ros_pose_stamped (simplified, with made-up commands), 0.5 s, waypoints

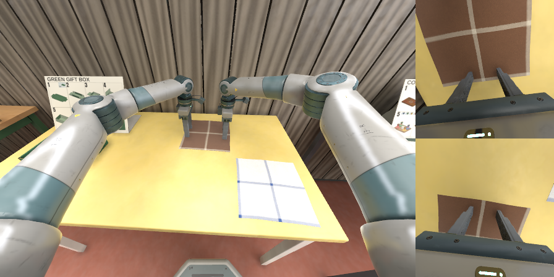R 738 -95 18, 0 0 -100, -100 10 0, 64. L 758 107 17, 0 0 -100, -100 10 0, 66. Base. Head 0 41. Camera 141 0 507, 75 0 -66, 0 -100 0
right_pose: {position: {x: 0.7380, y: -0.0953, z: 0.0181}, orientation: {x: -0.673, y: 0.740, z: -0.001, w: 0.000}}
right_gripper: {position: 0.0644}
left_pose: {position: {x: 0.7584, y: 0.1075, z: 0.0172}, orientation: {x: 0.671, y: -0.741, z: -0.002, w: 0.001}}
left_gripper: {position: 0.0664}
base: {forward: 0.0000, left: 0.0000, turn_left: 0.000}
head: {pan: -0.002, tilt: 0.722}

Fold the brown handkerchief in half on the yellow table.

right_pose: {position: {x: 0.7383, y: -0.0951, z: 0.0118}, orientation: {x: -0.673, y: 0.740, z: -0.001, w: 0.001}}
left_pose: {position: {x: 0.7579, y: 0.1086, z: 0.0118}, orientation: {x: 0.671, y: -0.741, z: -0.001, w: 0.000}}
base: {forward: 0.0000, left: 0.0001, turn_left: 0.000}
head: {pan: -0.005, tilt: 0.722}
